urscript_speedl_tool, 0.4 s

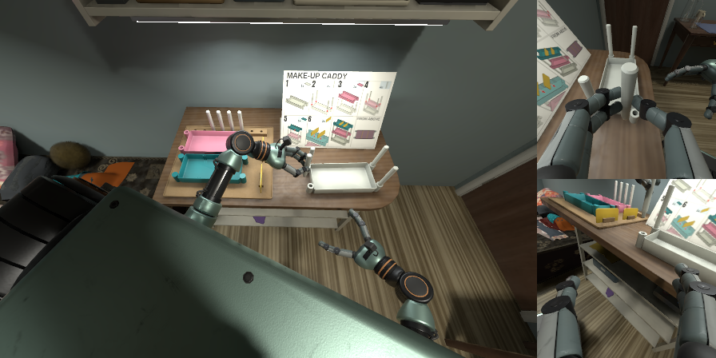R 234 642 191, -54 35 76, 74 -23 63, 126, tips 0 -75 146, 12 74 147, -12 74 147. L 123 537 380, 89 47 1, 1 0 -100, 10, tips 0 15 145, 12 -12 146, -12 -12 147. Base. Camera 677, 0 86 52, 100 0 0

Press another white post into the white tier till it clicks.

speedl(in_tool([-0.001, 0.000, -0.002, 0.00, 0.00, 0.00]), a=5) # right
rq_move(0) # right
set_thumb([0.000, 0.000, 0.000]) # right
set_index([0.000, 0.000, 0.000]) # right
set_middle([0.000, 0.000, 0.000]) # right
speedl(in_tool([0.025, 0.047, 0.060, -0.05, 0.00, 0.03]), a=5) # left
rq_move(255) # left
set_thumb([0.000, 0.000, 0.000]) # left
set_index([0.000, 0.000, 0.000]) # left
set_middle([0.000, 0.000, 0.000]) # left
set_base([0.000, 0.000, 0.000])
